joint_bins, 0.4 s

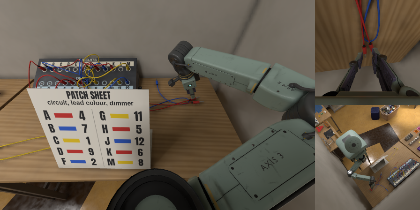R joints 74 112 -85 114 -93 92 -50, 695 -194 900, 19 -39 -90, 98 6 18, 25. Torso joints 582. Base. Head -2 47. Camera 236 -3 1311, 68 -2 -73, -3 -100 0

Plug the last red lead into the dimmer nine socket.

129 119 119 151 79 134 150 53 129 128 128 128 128 128
